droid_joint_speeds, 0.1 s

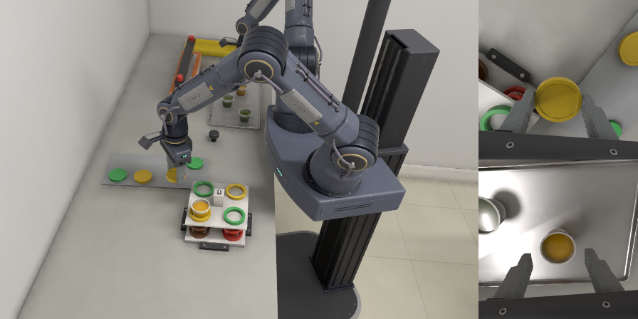R joints 109 25 38 115 -41 31 -28, 134 -543 74, 0 0 -100, -25 -97 0, 62. L joints -25 54 -1 91 -24 46 58, 474 6 108, 0 0 -100, 27 -96 0, 54. Torso joints 572. Base. Camera 587 934 962, -23 -73 -65, -97 24 8

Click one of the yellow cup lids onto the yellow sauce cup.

[0.00, 0.00, 0.00, 0.00, 0.00, 0.00, 0.00, 0.44, 0.26, -0.54, -0.05, 0.45, -0.03, -0.01, -0.30, 0.60, 0.000, 0.000, 0.000, 0.00]
